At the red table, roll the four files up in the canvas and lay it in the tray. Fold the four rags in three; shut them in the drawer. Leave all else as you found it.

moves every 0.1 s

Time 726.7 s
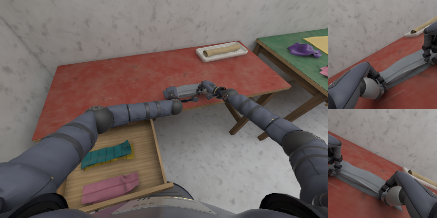C555 R552652390466589529478462590000t515540626i516556627m506544574r490540566l479539560e604598283 L515652381512590541522538410000t515462625i516447626m506456575r490460566l479461560e444595305 E500554

Rt501516493i503481493m500500497r500500497l500500498 Lt500499499i501503499
R499504501500500500500t502526489i505473488 Lt501490496i502512496m500500498r500500499l500500499
Rt503528488i506471487m500500497r500500497l501500497 Lt502481492i504522491m500500497r500500497l501500497
R500504500m500500497r500500497 Lt503475489i505527487m500500497
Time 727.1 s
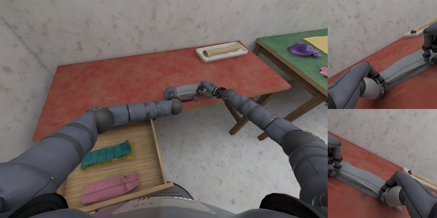C555 R552652390466589530478461590000t515540625i516554626m506544571r490540563l479539557e603598284 L515652381512590541522538410000t515462624i517448626m506456573r490460565l479461559e444595305 E500554

Rm500500497l501501498 Lm500500497r500500497l501499497
Rm500500497r500500497l500500498 Lm500500497r500500497l501500497
Rm500500497r500500497l500500498 Lm500500497
R500502500m500500497l500500498 L499502501m500500497r500500497l500500498
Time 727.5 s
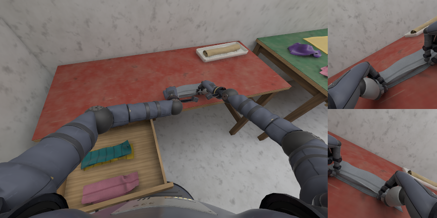C555 R552652390466589530478461590000t515540625i516554626m506544567r491540560l479540555e603598284 L515652381512590541522538410000t515462624i517449626m506456569r490460561l480461555e444595305 E500554

R500499500m500500497r500501497l500501498 L499498502m500500497r500500497l500500498
R500495501m500500497l500501498 L499494502m500500497
R500492501t502525489i505475489m500501498l500501498 L499491501m500500497r499499498l500499498
R500490501t501518493i503483493m500501498r499501498l500501498 L499490501t501481493i503519492m500500497
